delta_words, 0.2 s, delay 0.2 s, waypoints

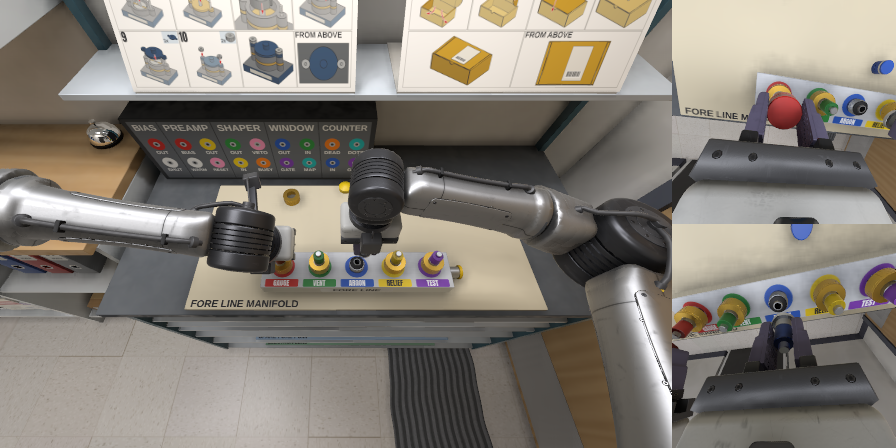R 55 450 230, 1 100 1, 100 -1 0, 21. L -116 450 226, 0 91 41, 100 0 -1, 36. Base. Head 0 59. Camera 603, 0 85 52, 100 0 0

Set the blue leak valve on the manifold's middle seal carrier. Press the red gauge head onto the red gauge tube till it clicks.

R left 10 down 18 near 3 tipaway 0 close 21 L left 2 down 2 near 2 tipaway 0 close 36 B500501500 E500500
